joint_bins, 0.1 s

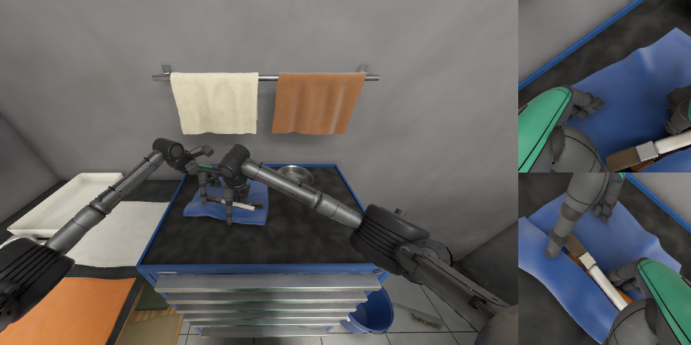R joints 61 7 -66 85 41 -92 64, 467 88 144, -29 7 -95, 96 4 -29, 96, tips 15 -12 123, 21 104 125, 4 107 126, -13 107 122, -28 103 103. L joints 49 36 -41 85 58 -78 25, 552 171 140, -27 -20 -94, -96 18 23, 96, tips 15 12 123, 21 -105 125, 4 -106 125, -12 -107 122, -28 -103 103. Torso joints 359. Base. Head 0 36. Camera 99 0 578, 79 0 -61, 0 -100 0

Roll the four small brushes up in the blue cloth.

128 127 129 128 130 126 130 255 128 128 128 128 128 128 128 128 128 128 128 128 128 128 128 128 128 128 128 128 128 128 255 128 128 128 128 128 128 128 128 128 128 128 128 128 128 128 128 128 128 128 128 128
